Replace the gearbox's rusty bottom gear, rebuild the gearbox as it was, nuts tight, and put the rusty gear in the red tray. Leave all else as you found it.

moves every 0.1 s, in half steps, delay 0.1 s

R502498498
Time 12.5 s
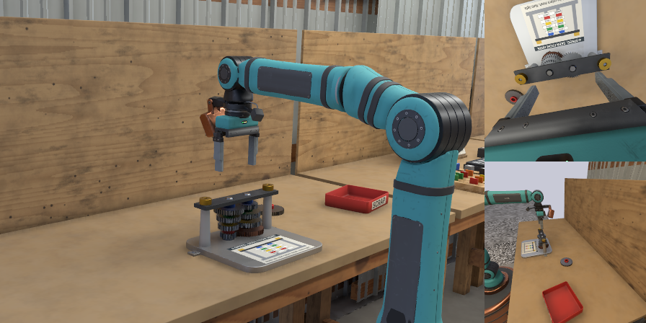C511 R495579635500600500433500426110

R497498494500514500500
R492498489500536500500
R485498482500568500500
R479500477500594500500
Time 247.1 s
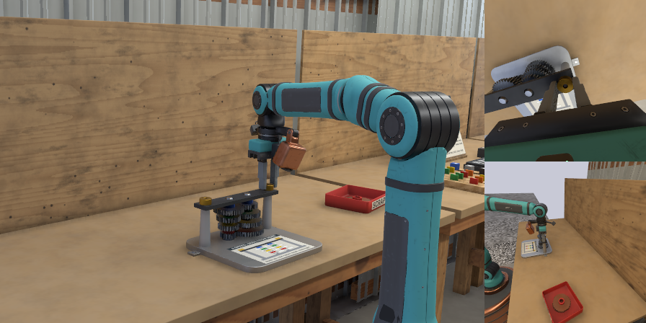C511 R517597657500600500576500565029

hold
R502498498500498500510
hold
hold
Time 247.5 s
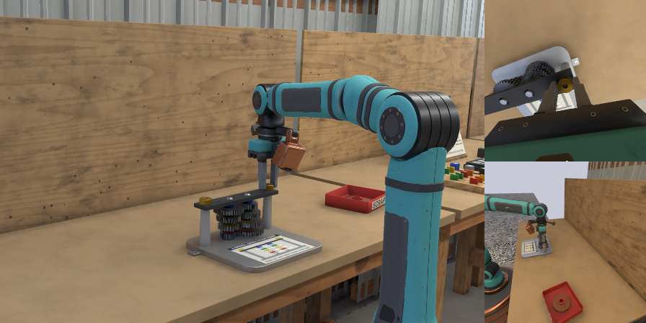C511 R517597657500600500578500563029

hold
R502500498500476500500
R502500498500434500500
R502498498500396500500
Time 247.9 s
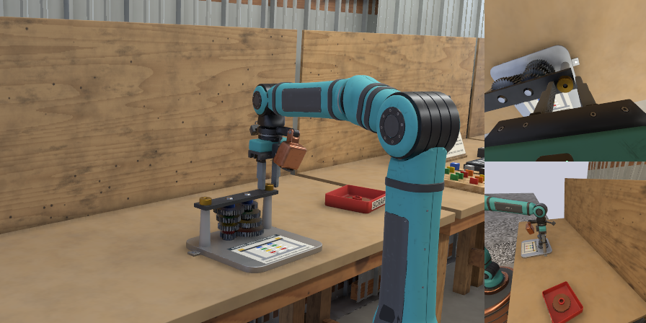C511 R517597657500600500572500570039

R500498498500376500500
R500498498500372500500
R502498498502372500500
R502498498502374500500
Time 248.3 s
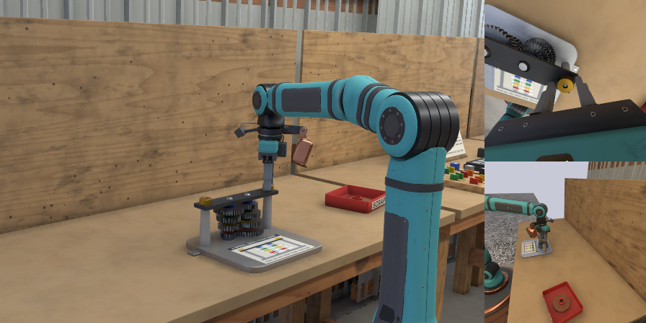C511 R517597657500600500504500600039

R502498498502374500500
R500500498500372500500
R502498498500372500500
R502498498500372500500
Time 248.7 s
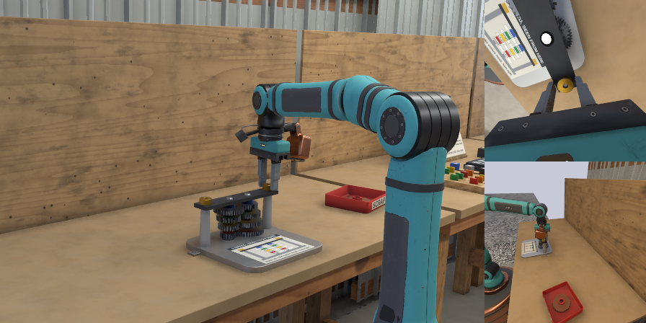C511 R517597657500600500431500572039

R502498498500372500500
R500498498500372500500
R500498498500374500500
R502498498500374500500
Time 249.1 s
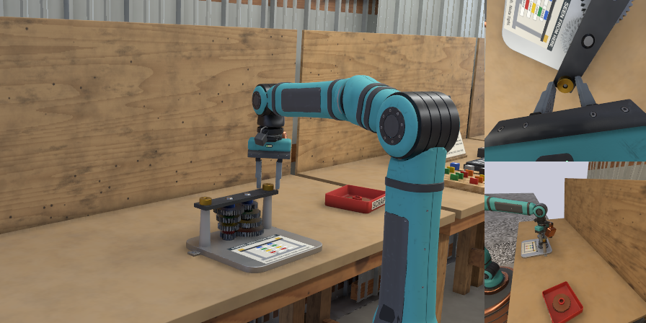C511 R517597657500600500400500500039

R502498500500374502500
R502498500500372502500
R502498500500372500500
R502500498500372500500
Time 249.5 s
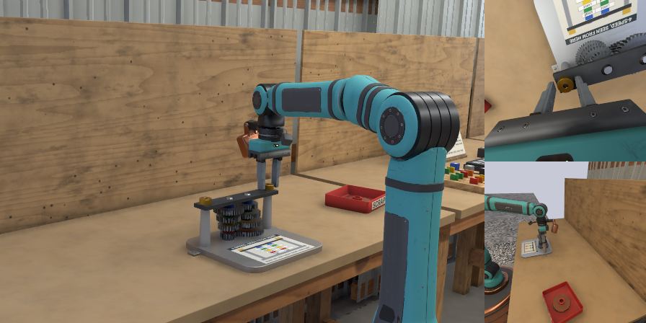C511 R517597657500600500431500428039

R502500498500372500500
R502498498500372500500
R500498498500374500500
R500498498500374500500
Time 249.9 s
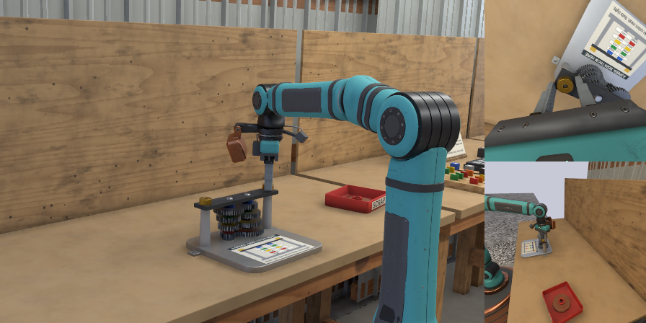C511 R517597657500600500504500400039

R500498498500374500500
R502498498500372500500
R502498500500372500500
R502500500498396500500
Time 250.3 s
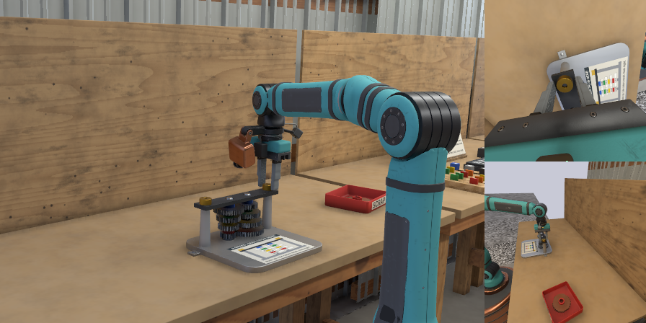C511 R517597657500600501575500434039

R500498500498440500500
R500498498500478500500
hold
R502498498500500500461
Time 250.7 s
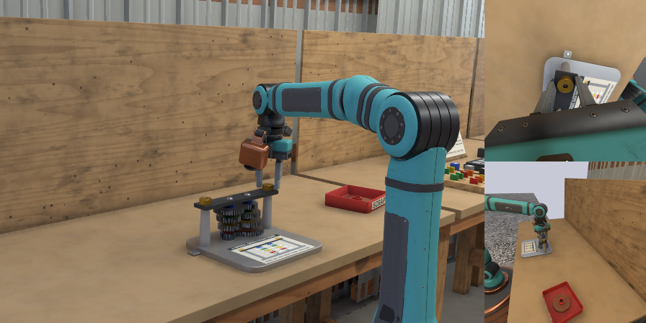C511 R517597657500600500594500465039

R502500498
hold
hold
R502500498500524500500
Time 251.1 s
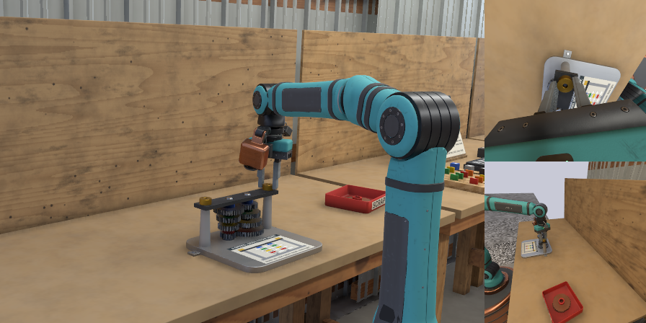C511 R517597657500600500594500465029

R502500498500568500500
R502500498500606500500
R502500498500624500500
R502500498500626500500
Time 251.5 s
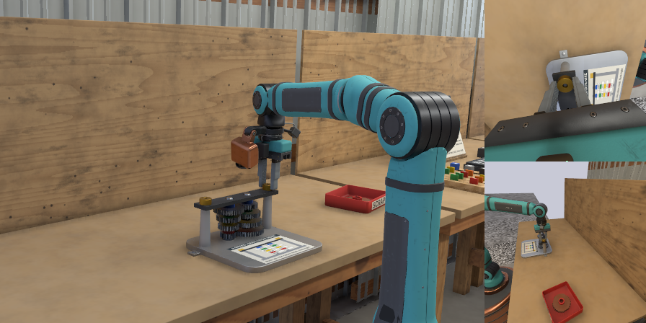C511 R517597657500600500570500429029

R502500498500628500500
R502500498500628500500
R502500498500628500500
R502500498500628500500
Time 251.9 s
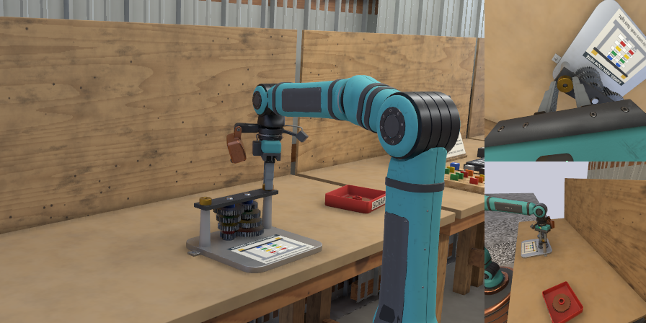C511 R517597657500600500497500400029

R502500498500628500500
R502500498500628500500
R502500498500626500500
R502500498500626500500
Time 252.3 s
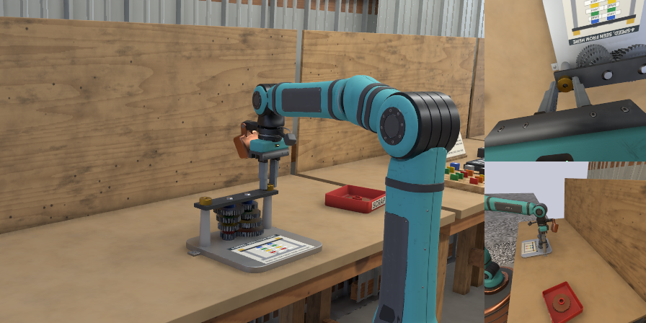C511 R517597657500600500433500426029

R502500498500626500500
R502500498500628500500
R502500498500628500500
R502500498500628500500
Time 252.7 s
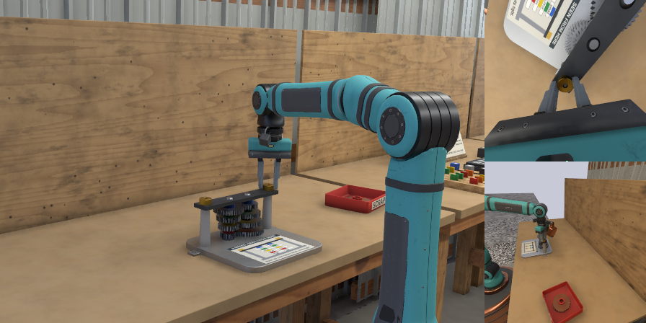C511 R517597657500600500400500507029

R502500498500628500500
R502500498500628500500
R502500498500626502500
R502500498500626502500
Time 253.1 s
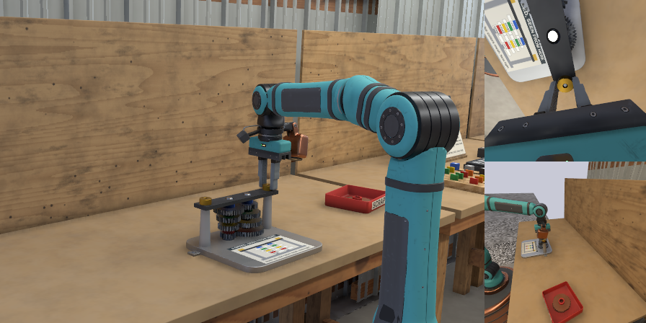C511 R517597657500600500436500577029

R502500498500626500500
R502500498500628500500
R502500498500628500500
R502500498500604500500
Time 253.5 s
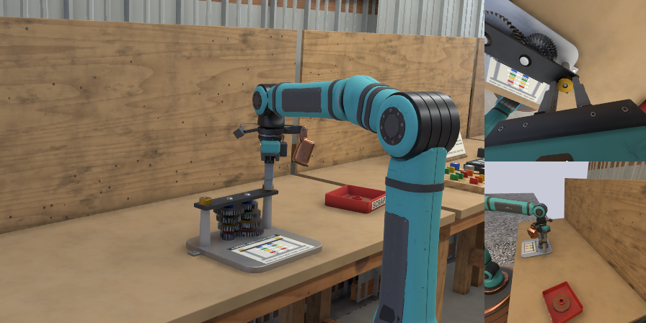C511 R517597657500600500511500599029

R502500498500560500500
R502500498500522500500
hold
hold
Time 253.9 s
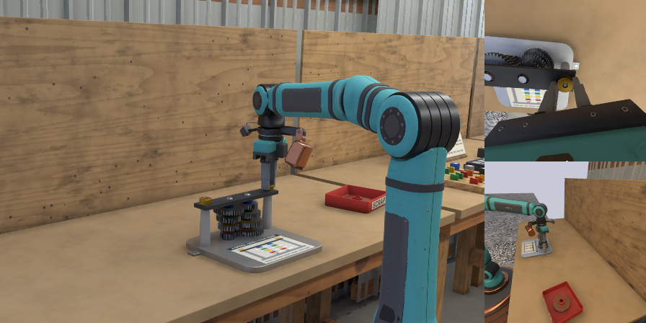C511 R517597657500600500545500589028

R500500498500516500500
R500500498500532500500
R500500498500542500500
R502500498500540500500
R502500498500528500500
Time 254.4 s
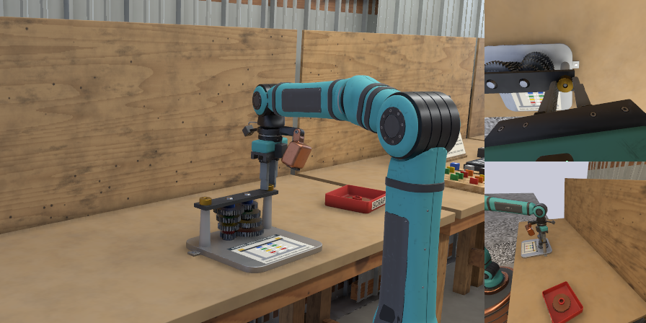C511 R517597657500600500558500582029

hold
hold
hold
R500500498500504500513
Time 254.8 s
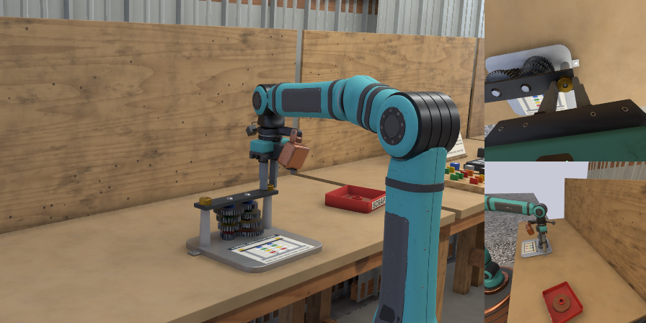C511 R517597657500600500566500575029

hold
hold
hold
R502488500
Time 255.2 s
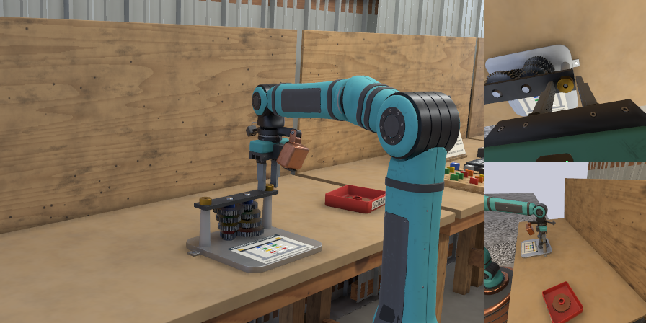C511 R517597657500600500567500574042

R502468498
R507438493
R514408484
R530398470
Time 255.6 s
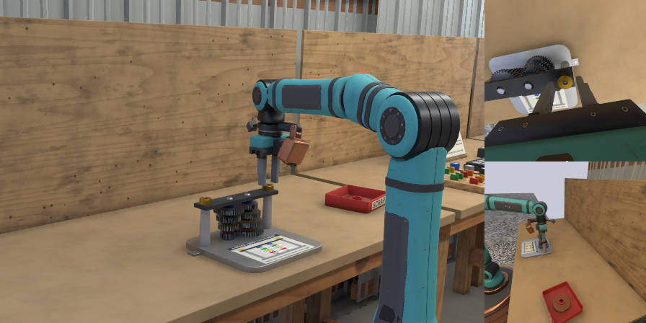C511 R517593657500600500567500574042

R550406449
R569430430
R582454416
R580476421500500500540
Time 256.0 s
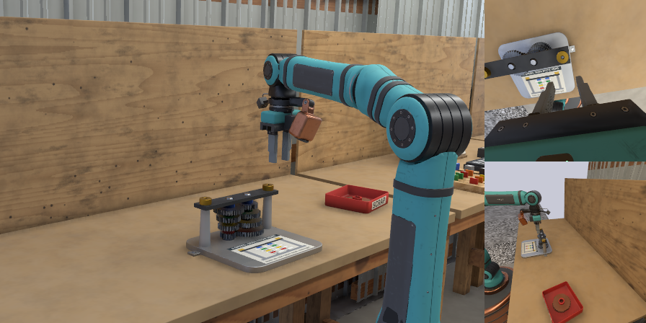C511 R523577651500600500567500574042

R568490432500500500540
R545496456500500500540
R523500477500500500540
R507500491500500498540
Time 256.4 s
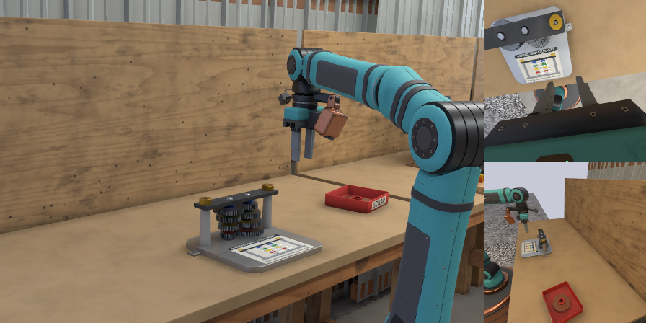C511 R537573637499600500567500574042

R502500498500500498540
R500500500500500500540
R502500500500500500528
hold
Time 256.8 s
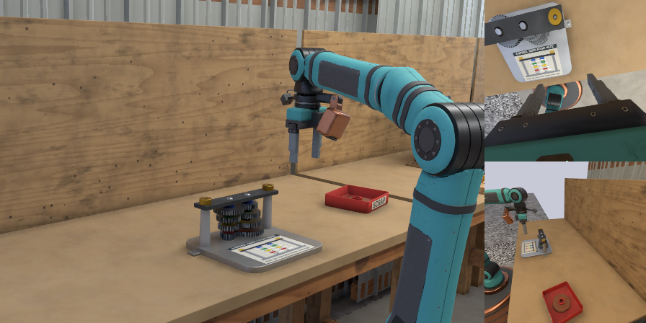C511 R538573636500600500567500574082

hold
hold
hold
hold
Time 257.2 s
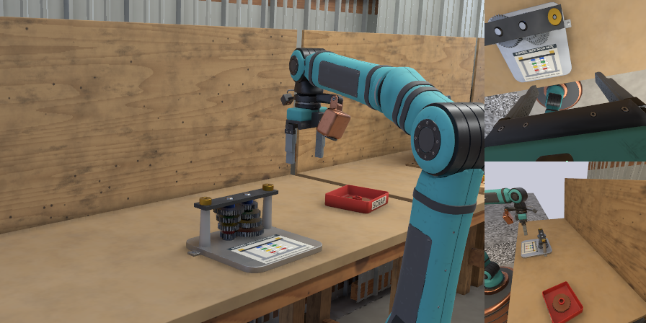C511 R538573636500600500567500574110

hold
hold
hold
hold
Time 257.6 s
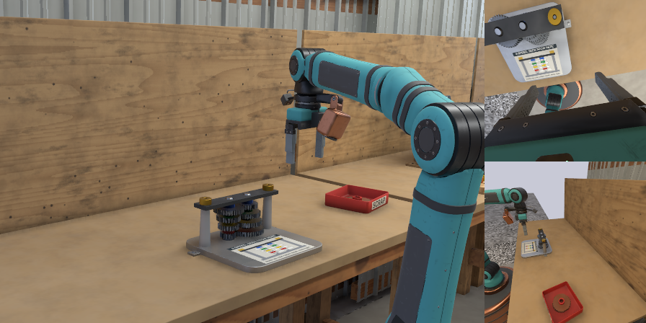C511 R538573636500600500567500574110

hold
hold
hold
hold
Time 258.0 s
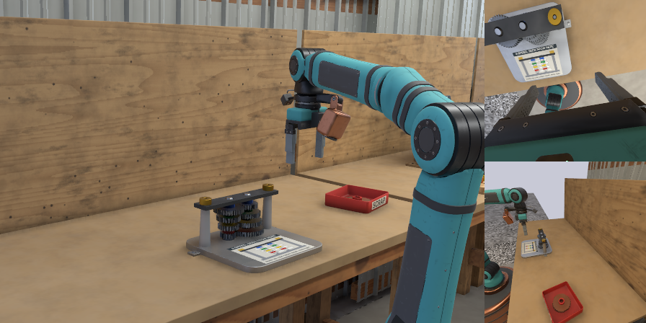C511 R538573636500600500567500574110

done
